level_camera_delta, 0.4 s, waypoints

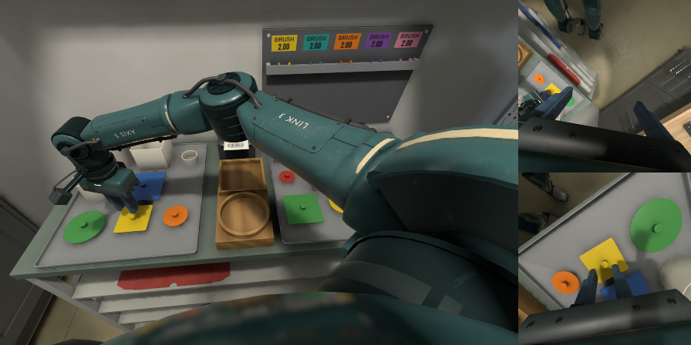R -328 463 342, 0 100 0, -98 0 21, 27. L -408 103 -31, 0 100 0, -76 0 -65, 110. Base. Head -40 45. Camera 1376, 0 71 71, 100 0 0

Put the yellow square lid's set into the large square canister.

R500535500500500500500 L500500500 B500500500
